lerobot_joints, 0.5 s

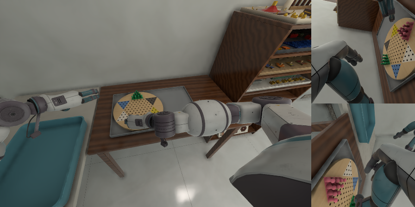R joints 64 57 -71 138 4 -60 3, 579 -122 156, 72 -28 -64, 36 93 0, 39, tips 22 17 145, 22 99 146, 9 54 93. L joints 63 52 -42 115 80 -40 -67, 730 112 266, 72 -24 -66, 12 97 -22, 119, tips 21 14 152, 30 -130 154, 6 -130 154. Torso joints 481. Base. Camera 187 -35 684, 62 -30 -72, -44 -90 0
{"right_j1.pos": 63.6, "right_j2.pos": 57.2, "right_j3.pos": -71.3, "right_j4.pos": 138.4, "right_j5.pos": 3.6, "right_j6.pos": -60.2, "right_j7.pos": 2.5, "right_grip.pos": 33, "right_thumb_x.pos": 21.8, "right_thumb_y.pos": 16.9, "right_thumb_z.pos": 145.4, "right_index_x.pos": 22.2, "right_index_y.pos": 98.8, "right_index_z.pos": 146.4, "right_middle_x.pos": 8.6, "right_middle_y.pos": 54.0, "right_middle_z.pos": 92.7, "left_j1.pos": 62.9, "left_j2.pos": 51.5, "left_j3.pos": -42.3, "left_j4.pos": 114.6, "left_j5.pos": 79.8, "left_j6.pos": -39.7, "left_j7.pos": -67.0, "left_grip.pos": 100, "left_thumb_x.pos": 21.4, "left_thumb_y.pos": 13.6, "left_thumb_z.pos": 151.9, "left_index_x.pos": 29.9, "left_index_y.pos": -129.7, "left_index_z.pos": 153.6, "left_middle_x.pos": 5.8, "left_middle_y.pos": -130.2, "left_middle_z.pos": 154.5, "t1.pos": 480.5, "forward.pos": 0.0, "left.pos": 0.0, "turn_left.pos": 0.0}

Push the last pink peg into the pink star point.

{"done": true}
